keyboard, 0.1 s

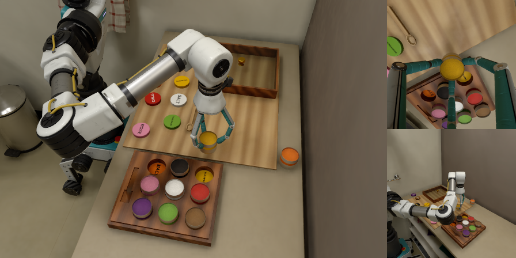R 38 766 588, 0 100 -1, 34 -1 -94, 47, tips 0 -29 198, 27 16 199, -26 15 199. Base. Camera 870, 0 78 63, 100 1 0

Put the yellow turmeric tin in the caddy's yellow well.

> a2 f2 s17 e2 x15
